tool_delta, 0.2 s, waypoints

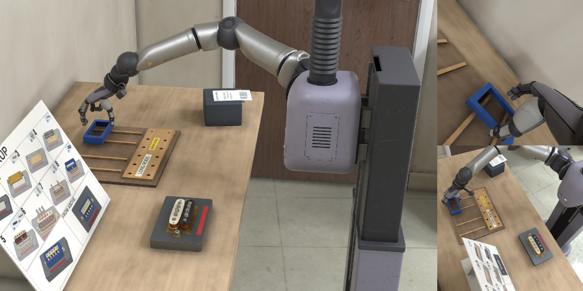R -338 901 1874, 0 100 0, -99 0 15, 65, tips 12 0 105, 20 78 106, 5 78 105, -9 34 55. Base. Camera 1809, 0 46 89, 100 -1 0

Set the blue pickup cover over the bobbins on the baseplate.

R501501517t500500500i500500500m500500500r500500500 B500500500
